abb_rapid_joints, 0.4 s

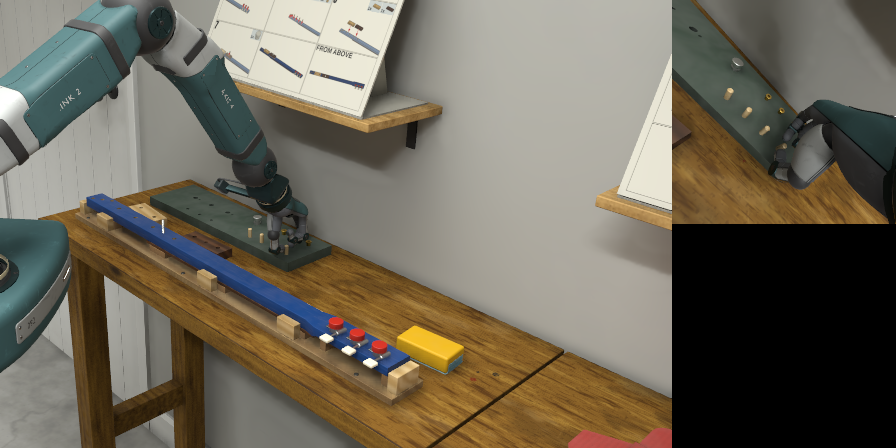R joints -53 53 91 -1 0, 436 523 895, 0 0 -100, 61 80 0, 8, tips 17 31 107, 18 63 107, 7 44 74. Torso joints 709. Base. Camera 486 -856 1547, 3 92 -39, 100 -1 5
MoveAbsJ [-52.9,52.7,91.4,-0.9,0.2], vmax, fine, tool0;
g_MoveTo 7.6;
Set_thumb [17.2,30.8,106.6];
Set_index [18.2,63.1,107.4];
Set_middle [6.6,43.6,74.4];
Set_torso [709.0];
Set_base [0.0,0.0,0.0];

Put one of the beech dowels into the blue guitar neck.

MoveAbsJ [-52.9,53.0,91.3,-1.2,0.2], vmax, fine, tool0;
g_MoveTo 0.8;
Set_thumb [17.2,35.8,106.6];
Set_index [18.2,59.1,108.4];
Set_middle [6.6,43.7,74.5];
